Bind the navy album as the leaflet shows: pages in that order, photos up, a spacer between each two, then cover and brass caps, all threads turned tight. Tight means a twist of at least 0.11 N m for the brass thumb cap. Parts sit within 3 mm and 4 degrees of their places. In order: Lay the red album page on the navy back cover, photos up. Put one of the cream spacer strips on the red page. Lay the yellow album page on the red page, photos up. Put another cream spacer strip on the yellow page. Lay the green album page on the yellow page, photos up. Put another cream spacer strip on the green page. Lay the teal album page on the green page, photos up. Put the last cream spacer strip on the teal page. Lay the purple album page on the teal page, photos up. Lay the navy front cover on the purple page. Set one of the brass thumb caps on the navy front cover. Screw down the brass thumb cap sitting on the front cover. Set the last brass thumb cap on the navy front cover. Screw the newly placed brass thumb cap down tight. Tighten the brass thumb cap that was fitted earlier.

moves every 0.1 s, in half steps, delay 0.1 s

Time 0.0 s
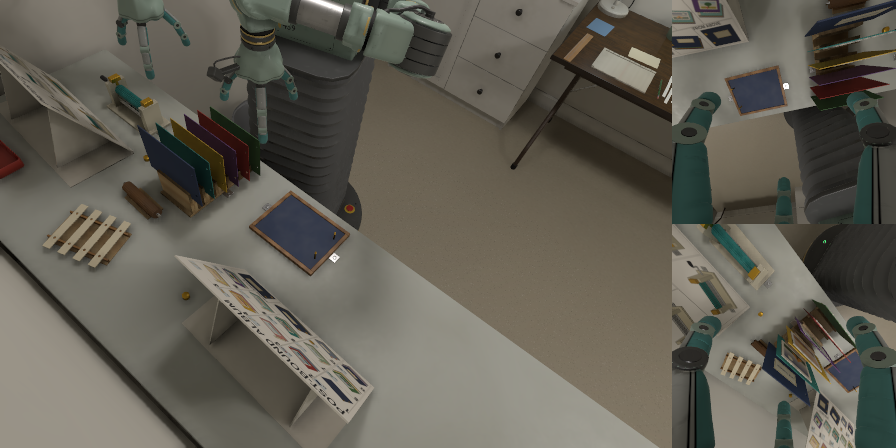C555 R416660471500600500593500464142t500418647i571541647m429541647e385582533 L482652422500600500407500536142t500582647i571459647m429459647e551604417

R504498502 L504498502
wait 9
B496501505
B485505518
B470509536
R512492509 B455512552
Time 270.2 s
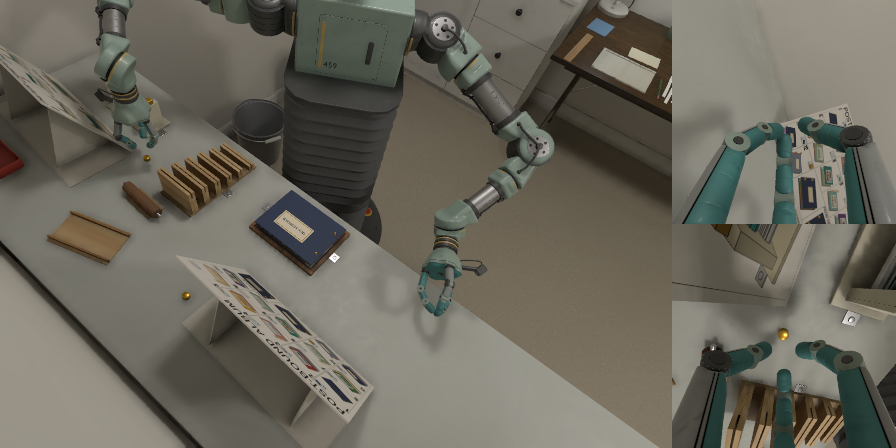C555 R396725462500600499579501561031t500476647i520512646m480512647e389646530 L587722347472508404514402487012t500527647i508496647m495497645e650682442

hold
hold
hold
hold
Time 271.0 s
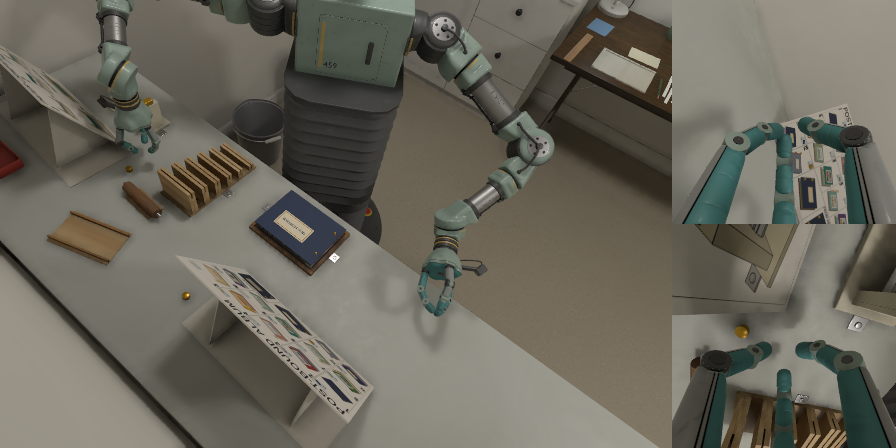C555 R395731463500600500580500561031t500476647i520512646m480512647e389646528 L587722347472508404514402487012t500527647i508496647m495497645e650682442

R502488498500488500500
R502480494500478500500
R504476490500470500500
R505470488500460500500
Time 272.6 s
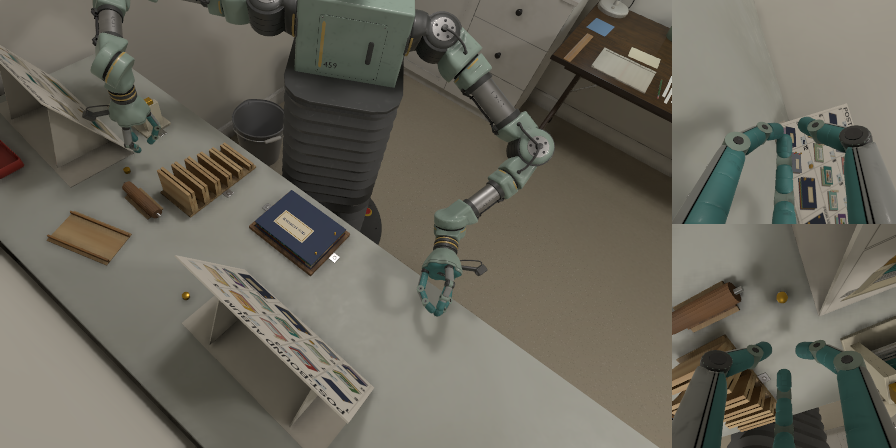C555 R397720456500600500505500600031t500476647i520512646m480512647e388646524 L587722347472508404514402487012t500527647i508496647m495497645e650682442

R502494492500448500500
R502498492500448500500
R502500494500448500500
R500502494500448500500
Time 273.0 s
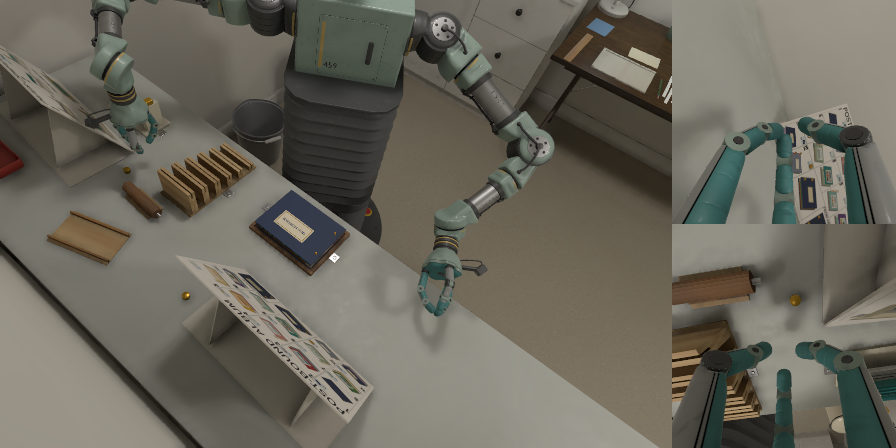C555 R398720455500600500478500597031t500476647i520512646m480512647e388647523 L587722347472508404514402487012t500527647i508496647m495497645e650682442

R500504494500448500500
R496506494500448500500
R494510494500448500500
R490512496500448500500
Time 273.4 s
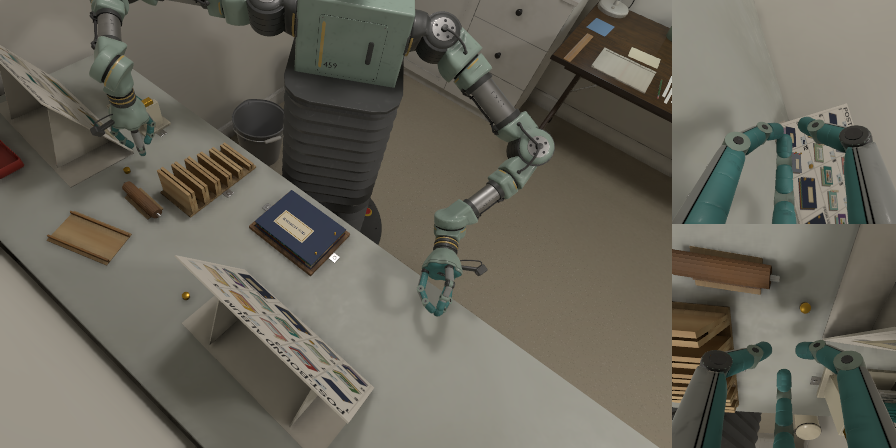C555 R397721453500600500451500587031t500476647i520512646m480512647e388647522 L587722347472508404514402487012t500527647i508496647m495497645e650682442

R486516495498448500500
R480520495498448500500
R472526493500448500500
R464530492500452500500
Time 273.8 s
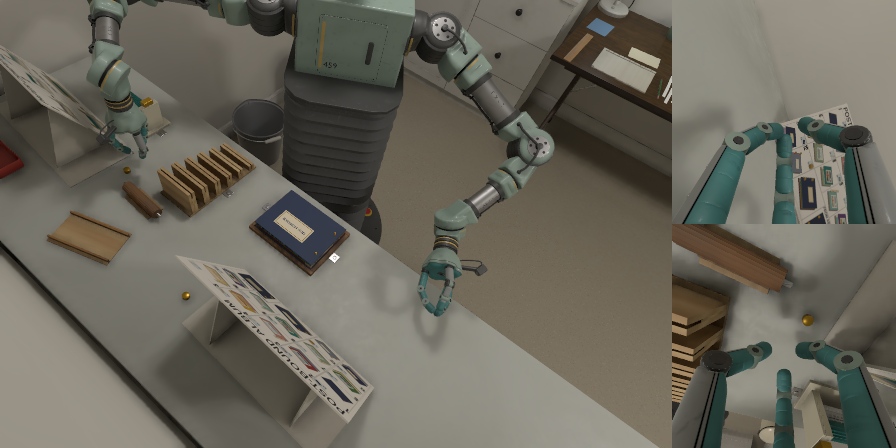C555 R395724452500600500429500571031t500476647i520512646m480512647e388647521 L587722347472508404514402487012t500527647i508496647m495497645e650682442

R456532492500456500500
R456530494500466500500
R462524496500476500500
R476514499500486500500
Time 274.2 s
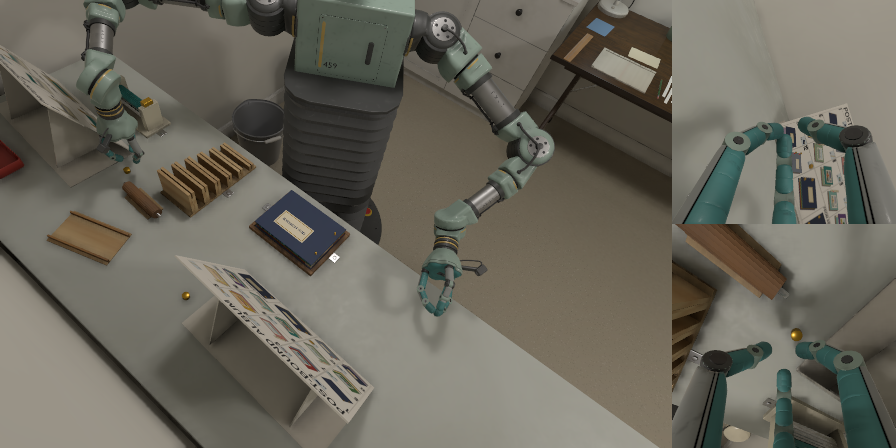C555 R389729451500600500416500555031t500476647i520512646m480512647e387648518 L587722347472508404514402487012t500527647i508496647m495497645e650682442

hold
R496500502
hold
hold
hold
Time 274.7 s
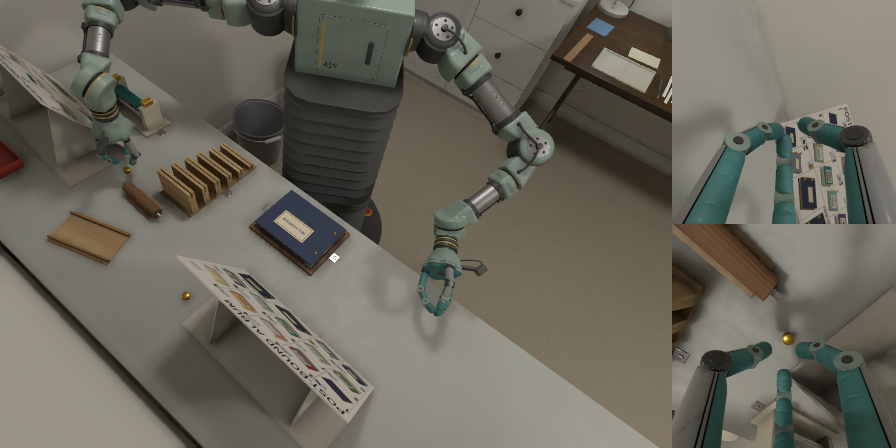C555 R386731451500600500413500549031t500476647i520512646m480512647e387649517 L587722347472508404514402487012t500527647i508496647m495497645e650682442

R500504500
R498512498
R496524496
R494534494498500500500
R494540494
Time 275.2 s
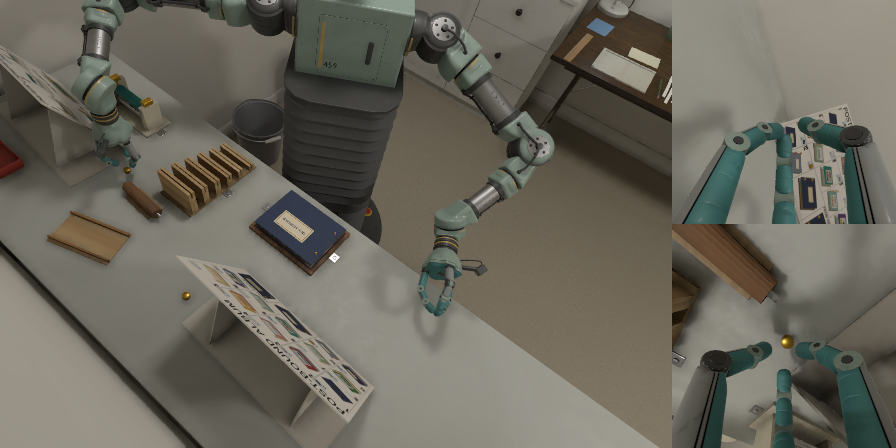C555 R385733450500600501413500549031t500476647i520512646m480512647e387649516 L587722347472508404514402487012t500527647i508496647m495497645e650682442

R496542496
R498534498
R500524500
hold
